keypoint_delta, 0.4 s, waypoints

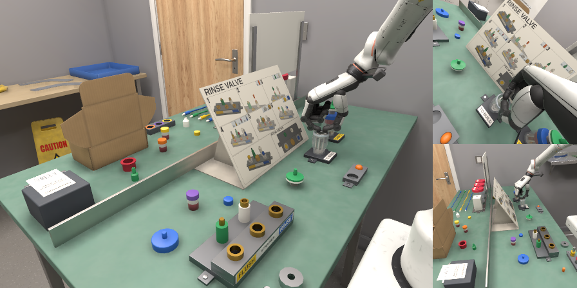R 327 367 851, 0 100 -2, -95 1 32, 0, tips 24 53 155, 26 78 157, 9 62 106, -14 57 93, -30 55 85. Base. Camera 452, -1 42 91, 100 3 0

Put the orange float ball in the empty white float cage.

R537485458514501499483501505t500487500i498515499m500500500r500500500l500500500 B500500500
